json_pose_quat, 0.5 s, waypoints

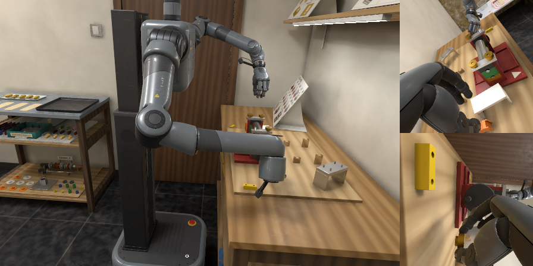R 482 -229 815, 67 46 -58, -45 87 17, 11, tips 16 28 123, 25 65 125, 6 45 64, -14 42 56. L 447 269 985, 0 0 -100, -28 96 0, 35, tips 17 -21 123, 26 -72 124, 6 -72 124, -13 -40 67. Base. Camera 238 -1076 1283, -5 93 -37, 100 7 4
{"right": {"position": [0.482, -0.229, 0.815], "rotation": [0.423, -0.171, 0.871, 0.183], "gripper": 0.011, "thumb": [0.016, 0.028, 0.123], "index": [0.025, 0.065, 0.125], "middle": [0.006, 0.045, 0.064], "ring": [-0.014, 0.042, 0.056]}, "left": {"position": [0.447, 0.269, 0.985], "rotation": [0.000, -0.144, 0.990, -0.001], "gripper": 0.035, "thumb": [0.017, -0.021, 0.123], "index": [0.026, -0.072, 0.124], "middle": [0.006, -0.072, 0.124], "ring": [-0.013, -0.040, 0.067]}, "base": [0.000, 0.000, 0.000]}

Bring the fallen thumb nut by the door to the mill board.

{"right": {"position": [0.483, -0.229, 0.804], "rotation": [0.428, -0.170, 0.868, 0.184], "gripper": 0.000, "thumb": [0.019, 0.040, 0.120], "index": [0.024, 0.055, 0.121], "ring": [-0.013, 0.042, 0.056]}, "left": {"position": [0.448, 0.269, 0.985], "index": [0.025, -0.072, 0.124]}}
